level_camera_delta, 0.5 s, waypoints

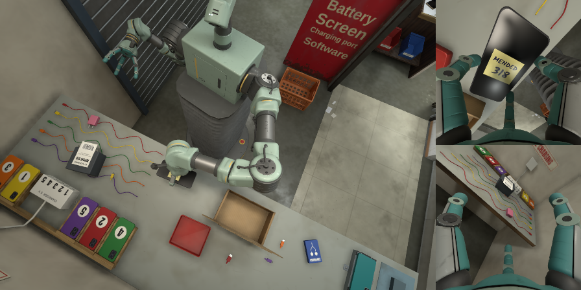R -460 833 665, -31 21 -93, -94 -20 27, 142, tips 0 -82 147, 71 41 147, -71 41 147. L -143 865 169, -14 99 -3, -63 -6 78, 96, tips 0 57 147, 52 -29 147, -46 -22 147. Base. Camera 1857, 3 95 32, 100 -3 0

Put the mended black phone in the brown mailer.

R517495394541451532500 L677470419497507508485t500494500i482509499m514500499 B500500500
